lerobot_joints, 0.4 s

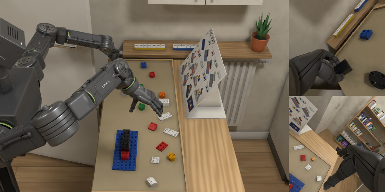R joints 131 19 -110 95 92 -71 75, 537 -9 331, 0 0 -100, 100 0 0, 81, tips 13 -10 103, 18 89 104, 3 90 105, -11 90 102, -24 88 86. L joints 100 96 -118 85 52 -62 82, 368 694 52, 0 0 -100, -22 -98 0, 27, tips 12 -19 104, 20 -58 105, 5 -59 105, -9 -34 53, -18 -33 48. Torso joints 725. Base. Camera 529 -952 1172, 0 77 -64, 100 1 1
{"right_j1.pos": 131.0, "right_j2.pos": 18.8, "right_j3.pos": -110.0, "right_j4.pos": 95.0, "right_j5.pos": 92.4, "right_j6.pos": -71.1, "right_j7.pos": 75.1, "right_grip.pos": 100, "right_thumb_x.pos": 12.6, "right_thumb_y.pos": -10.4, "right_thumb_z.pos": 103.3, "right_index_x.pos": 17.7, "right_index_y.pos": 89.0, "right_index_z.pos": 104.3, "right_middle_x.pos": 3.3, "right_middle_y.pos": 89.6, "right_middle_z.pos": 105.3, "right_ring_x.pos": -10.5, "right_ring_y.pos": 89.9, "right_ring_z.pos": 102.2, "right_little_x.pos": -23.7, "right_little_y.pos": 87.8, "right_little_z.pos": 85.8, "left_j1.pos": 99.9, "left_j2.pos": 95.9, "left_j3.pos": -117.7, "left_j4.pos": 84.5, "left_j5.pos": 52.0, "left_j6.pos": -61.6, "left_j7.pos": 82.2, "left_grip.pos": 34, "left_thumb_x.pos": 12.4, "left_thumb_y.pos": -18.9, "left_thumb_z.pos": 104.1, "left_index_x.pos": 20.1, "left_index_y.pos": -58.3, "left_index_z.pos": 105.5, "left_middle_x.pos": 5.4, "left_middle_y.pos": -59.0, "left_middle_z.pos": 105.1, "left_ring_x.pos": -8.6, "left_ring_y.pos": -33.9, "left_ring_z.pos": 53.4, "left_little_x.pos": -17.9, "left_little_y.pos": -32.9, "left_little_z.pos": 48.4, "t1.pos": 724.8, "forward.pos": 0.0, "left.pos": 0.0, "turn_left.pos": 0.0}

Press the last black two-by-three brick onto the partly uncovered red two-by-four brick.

{"right_j1.pos": 131.0, "right_j2.pos": 18.7, "right_j3.pos": -110.0, "right_j4.pos": 94.9, "right_j5.pos": 92.3, "right_j6.pos": -71.1, "right_j7.pos": 75.1, "right_grip.pos": 100, "right_thumb_x.pos": 12.5, "right_thumb_y.pos": -10.3, "right_thumb_z.pos": 103.3, "right_index_x.pos": 17.8, "right_index_y.pos": 89.0, "right_index_z.pos": 104.3, "right_middle_x.pos": 3.3, "right_middle_y.pos": 89.6, "right_middle_z.pos": 105.3, "right_ring_x.pos": -10.6, "right_ring_y.pos": 89.9, "right_ring_z.pos": 102.2, "right_little_x.pos": -23.7, "right_little_y.pos": 87.8, "right_little_z.pos": 85.8, "left_j1.pos": 99.3, "left_j2.pos": 95.9, "left_j3.pos": -113.0, "left_j4.pos": 102.4, "left_j5.pos": 48.1, "left_j6.pos": -68.6, "left_j7.pos": 83.7, "left_grip.pos": 15, "left_thumb_x.pos": 13.5, "left_thumb_y.pos": -32.7, "left_thumb_z.pos": 101.4, "left_index_x.pos": 19.2, "left_index_y.pos": -49.2, "left_index_z.pos": 103.2, "left_middle_x.pos": 5.2, "left_middle_y.pos": -52.4, "left_middle_z.pos": 103.1, "left_ring_x.pos": -8.5, "left_ring_y.pos": -33.9, "left_ring_z.pos": 50.8, "left_little_x.pos": -17.1, "left_little_y.pos": -33.0, "left_little_z.pos": 45.9, "t1.pos": 724.8, "forward.pos": 0.2, "left.pos": -0.1, "turn_left.pos": 0.0}
